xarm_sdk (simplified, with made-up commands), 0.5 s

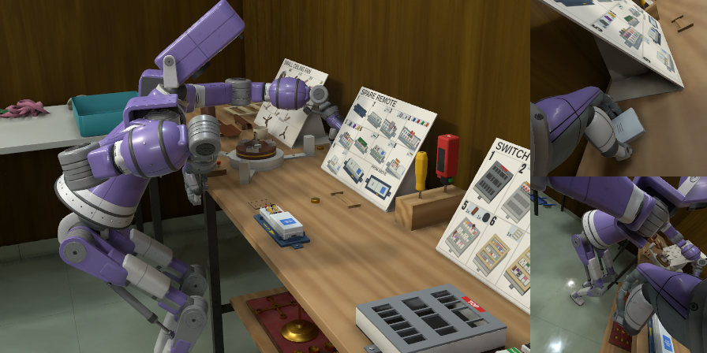R 168 -439 138, 0 0 -100, -17 99 0, 0, tips 17 41 104, 20 51 106, 7 44 66, -10 42 58. L 676 261 15, 1 -1 -100, -71 70 -2, 58, tips 15 -11 124, 23 -84 126, 6 -83 125, -10 -41 66. Base. Camera 206 -1832 696, 9 94 -34, 99 -10 -3
right.set_servo_cartesian([167.9, -439.1, 137.8, 179.9, 0.0, -170.3])
right.set_gripper_position(0)
right.move_thumb(17.3, 41.1, 103.6)
right.move_index(20.4, 51.1, 105.7)
right.move_middle(6.6, 43.9, 65.9)
right.move_ring(-10.3, 41.7, 58.4)
left.set_servo_cartesian([675.7, 260.7, 15.2, -179.1, 0.2, -134.7])
left.set_gripper_position(514)
left.move_thumb(15.1, -10.5, 124.3)
left.move_index(23.4, -84.1, 125.6)
left.move_middle(5.9, -83.0, 125.3)
left.move_ring(-10.0, -40.5, 66.4)
base.move(0.0, 0.0, 0.0)

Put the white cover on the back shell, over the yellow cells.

right.set_servo_cartesian([167.8, -438.9, 137.6, 179.9, 0.0, -170.3])
right.move_thumb(19.0, 45.7, 101.8)
right.move_index(21.2, 46.4, 103.2)
right.move_middle(6.6, 43.8, 72.3)
right.move_ring(-10.2, 40.1, 64.1)
left.set_gripper_position(455)
left.move_thumb(15.2, -11.7, 124.3)
left.move_index(23.4, -75.4, 125.6)
left.move_middle(6.9, -80.5, 125.3)
base.move(-0.1, 0.0, 0.0)
